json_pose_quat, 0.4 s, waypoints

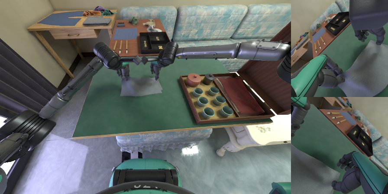R 630 -58 810, 0 0 -100, 97 24 0, 45, tips 15 17 125, 21 76 126, 4 76 125, -13 77 122, -27 79 110. L 578 105 838, 0 0 -100, -100 10 0, 0, tips 15 -38 126, 22 -51 126, 4 -53 127, -13 -47 122, -28 -49 109. Base. Head 0 42. Camera 171 0 1213, 59 0 -81, 0 -100 0
{"right": {"position": [0.630, -0.058, 0.810], "rotation": [0.001, 0.615, 0.789, -0.002], "gripper": 0.045, "thumb": [0.015, 0.017, 0.125], "index": [0.021, 0.076, 0.126], "middle": [0.004, 0.076, 0.125], "ring": [-0.013, 0.077, 0.122], "little": [-0.027, 0.079, 0.110]}, "left": {"position": [0.578, 0.105, 0.838], "rotation": [0.000, -0.672, 0.740, -0.001], "gripper": 0.000, "thumb": [0.015, -0.038, 0.126], "index": [0.022, -0.051, 0.126], "middle": [0.004, -0.053, 0.127], "ring": [-0.013, -0.047, 0.122], "little": [-0.028, -0.049, 0.109]}, "base": [0.000, 0.000, 0.000], "head": [-0.001, 0.734]}

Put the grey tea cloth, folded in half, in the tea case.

{"right": {"position": [0.646, -0.054, 0.787], "rotation": [-0.004, 0.615, 0.788, -0.006], "gripper": 0.043, "index": [0.021, 0.076, 0.125]}, "left": {"position": [0.579, 0.105, 0.838], "gripper": 0.001, "thumb": [0.017, -0.060, 0.117], "index": [0.020, -0.039, 0.121], "middle": [0.004, -0.045, 0.123], "ring": [-0.013, -0.048, 0.122], "little": [-0.028, -0.050, 0.109]}, "head": [0.001, 0.734]}
